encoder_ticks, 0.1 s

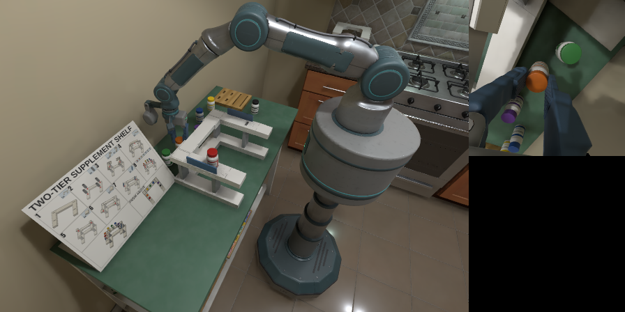R joints -17 71 65 0 44 90, 692 201 99, 0 0 -100, 96 29 0, 34. Torso joints 434. Base. Camera 124 814 844, 29 -63 -72, -89 -45 4
1855,2860,2784,2046,2545,3072,34,434,0,0,2048

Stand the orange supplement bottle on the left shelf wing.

1852,2788,2824,2045,2576,3064,0,434,0,0,2048
